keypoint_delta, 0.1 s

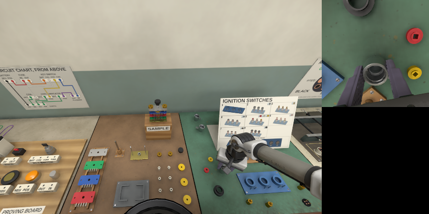R 307 647 281, 0 100 0, -89 0 46, 35. Base. Camera 685, 0 66 75, 100 0 0

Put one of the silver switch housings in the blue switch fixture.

R500490500493501504507501496 B500500500
